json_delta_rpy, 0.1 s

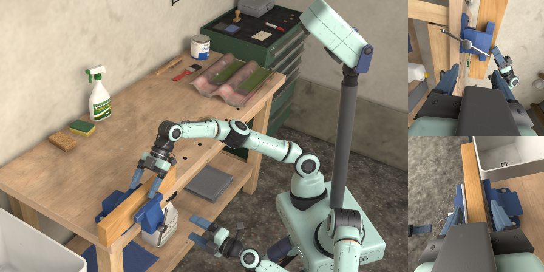R 607 -41 155, 51 49 -71, 70 -72 0, 66. L 452 93 81, 68 -73 0, 0 0 100, 75. Camera 747 1140 1268, -23 -77 -59, -97 23 7

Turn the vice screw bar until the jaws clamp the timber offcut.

{"right": {"position": {"x": -6.9, "y": -3.4, "z": 11.6}, "grip": 0.73}, "left": {"position": {"x": 3.5, "y": -4.3, "z": -0.3}, "grip": 0.60}}
